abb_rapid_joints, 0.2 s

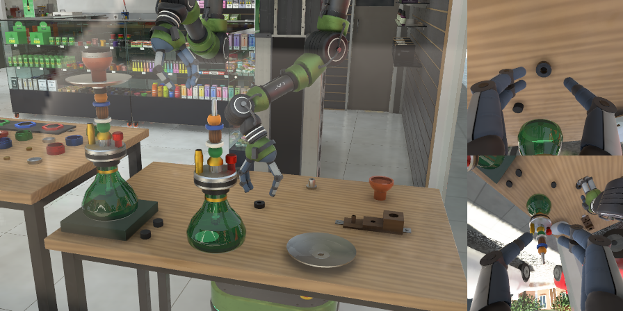R joints -3 2 123 -7 -82 -137, 531 -163 1076, 17 35 -92, -84 55 5, 39, tips 0 -29 145, 12 27 147, -12 27 147. L joints -42 9 61 -35 -90 -56, 403 17 758, 1 0 -100, 26 97 0, 60, tips 0 39 146, 12 -38 147, -12 -38 147. Torso joints 757. Base. Camera 1652 321 1277, -91 -28 -31, -29 96 0
T_ROB_R: MoveAbsJ [-3.3,1.6,122.6,-7.2,-82.5,-136.6], vmax, fine, tool0;
T_ROB_R: g_MoveTo 39.0;
T_ROB_R: Set_thumb [0.0,-28.6,145.4];
T_ROB_R: Set_index [11.5,27.4,146.8];
T_ROB_R: Set_middle [-11.5,27.5,146.8];
T_ROB_L: MoveAbsJ [-42.0,9.3,60.6,-35.2,-90.5,-56.4], vmax, fine, tool0;
T_ROB_L: g_MoveTo 59.8;
T_ROB_L: Set_thumb [0.0,39.0,145.6];
T_ROB_L: Set_index [11.5,-37.8,146.7];
T_ROB_L: Set_middle [-11.5,-38.0,146.7];
Set_torso [756.9];
Set_base [0.0,0.0,0.0];

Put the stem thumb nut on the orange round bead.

T_ROB_R: MoveAbsJ [-3.2,1.6,122.6,-7.1,-82.6,-136.8], vmax, fine, tool0;
T_ROB_R: g_MoveTo 39.1;
T_ROB_R: Set_thumb [0.0,-28.1,145.3];
T_ROB_R: Set_index [11.5,27.0,146.7];
T_ROB_R: Set_middle [-11.5,27.6,146.7];
T_ROB_L: MoveAbsJ [-42.1,9.7,59.7,-35.0,-90.4,-56.1], vmax, fine, tool0;
T_ROB_L: g_MoveTo 60.4;
T_ROB_L: Set_thumb [0.0,39.4,145.6];
T_ROB_L: Set_index [11.5,-38.4,146.7];
T_ROB_L: Set_middle [-11.5,-38.4,146.7];
